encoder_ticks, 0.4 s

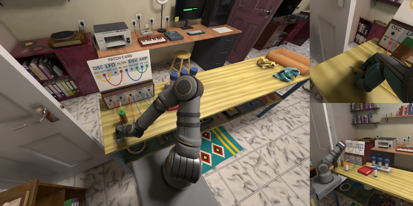R joints 35 47 62 142 -153 32 150, 361 232 -3, -9 41 -91, 98 21 0, 1, tips 15 28 89, 16 47 90, 6 37 58. Torso joints 522. Base. Camera 10 130 669, 59 -24 -77, -37 -93 0
2446,2583,2749,3662,309,2412,3753,1,15,28,89,16,47,90,6,37,58,522,0,0,2048

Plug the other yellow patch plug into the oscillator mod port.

2495,2554,2818,3671,390,2388,3698,0,15,31,88,16,44,90,6,37,54,522,0,0,2048
